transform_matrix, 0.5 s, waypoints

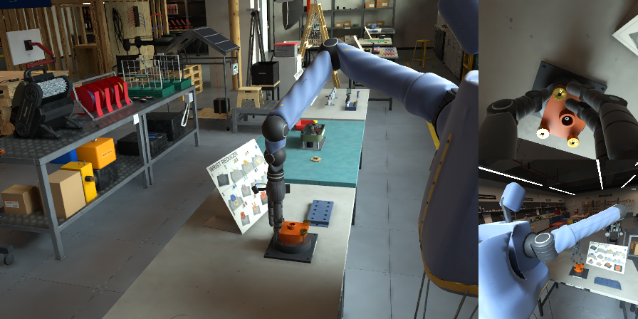R 636 -252 110, 0 0 -100, 33 -95 0, 26, tips 0 -25 177, 15 23 178, -15 23 178. Base. Camera 282 1134 871, 31 -89 -33, -95 -31 -5
matrix: 0.946 0.325 0.000 0.636 0.325 -0.946 -0.002 -0.252 0.000 0.002 -1.000 0.110; gripper: 0.026; thumb: 0.000 -0.025 0.177; index: 0.015 0.023 0.178; middle: -0.015 0.023 0.178
base: 0.000 0.000 0.000

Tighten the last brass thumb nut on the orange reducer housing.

matrix: 0.593 0.805 -0.001 0.635 0.805 -0.593 0.000 -0.253 -0.001 -0.001 -1.000 0.103; gripper: 0.009; thumb: 0.000 -0.018 0.177; index: 0.015 0.017 0.178; middle: -0.015 0.016 0.178
